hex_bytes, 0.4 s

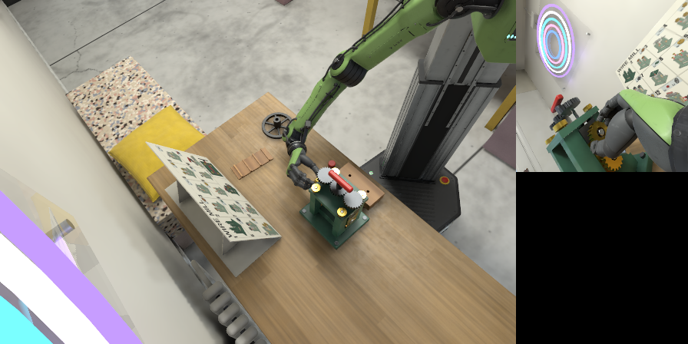R 68 945 500, 64 2 -77, -71 -37 -60, 33, tips 16 21 124, 24 69 125, 7 70 125, -10 43 56. Base. Camera 1071, -10 86 50, 99 11 0

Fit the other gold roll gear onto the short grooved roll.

8038098607F78067E8CEC800800800800800800800800800800800800800800800
